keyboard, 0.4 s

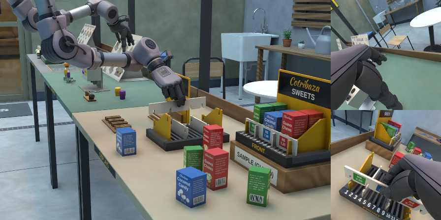R 53 338 1427, 30 95 9, 49 -7 -87, 0, tips 15 40 124, 21 55 126, 5 54 125, -12 43 56, -28 40 51. L -182 208 2042, 20 97 13, -21 17 -96, 96, tips 15 12 123, 26 -105 124, 5 -106 125, -16 -106 122, -40 -102 103. Base. Camera 460, 0 25 97, 100 -1 0

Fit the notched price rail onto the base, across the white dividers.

R> d7 f11 s3 e2
